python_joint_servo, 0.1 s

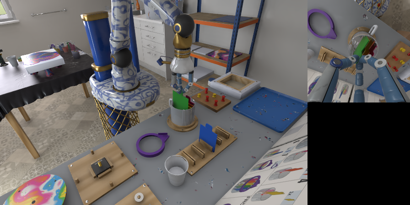R joints -7 10 1 113 -2 59 -78, 439 49 181, -1 -2 -100, 5 100 -2, 0, tips 0 -7 146, 5 5 145, -5 5 146. Torso joints 508. Camera 887 -426 570, -66 49 -56, 63 77 -7
arm.servo_j([-0.121, 0.169, 0.024, 1.964, -0.028, 1.022, -1.365])
arm.gripper.move(0.000)
arm.move_thumb(0.000, -0.007, 0.146)
arm.move_index(0.005, 0.005, 0.145)
arm.move_middle(-0.005, 0.005, 0.146)
torso.move(0.508)

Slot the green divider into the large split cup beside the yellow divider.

arm.servo_j([-0.120, 0.207, 0.025, 2.010, -0.031, 0.936, -1.361])
arm.gripper.move(0.037)
arm.move_thumb(0.000, 0.021, 0.126)
arm.move_index(-0.025, -0.014, 0.116)
arm.move_middle(0.025, -0.015, 0.116)
